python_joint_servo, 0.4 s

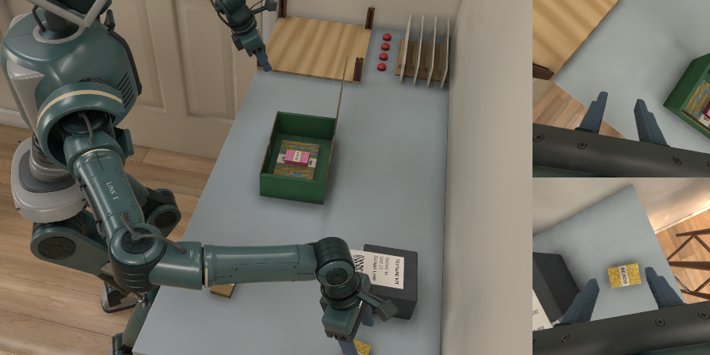R joints 90 84 -94 72 -99 68 34, 447 -660 83, 26 -22 -94, -68 -73 -1, 67. L joints 117 36 -116 110 -97 64 71, 504 130 144, 41 -3 -91, -8 -100 0, 40. Torso joints 328. Base. Camera 148 -1061 995, 20 66 -72, 96 -29 0
right.servo_j([1.564, 1.461, -1.644, 1.265, -1.731, 1.194, 0.597])
right.gripper.move(0.067)
left.servo_j([2.034, 0.625, -2.031, 1.927, -1.691, 1.121, 1.243])
left.gripper.move(0.040)
torso.move(0.328)
base.move(0.000, 0.000, 0.000)

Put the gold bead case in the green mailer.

right.servo_j([1.466, 1.450, -1.686, 1.273, -1.727, 1.068, 0.670])
right.gripper.move(0.084)
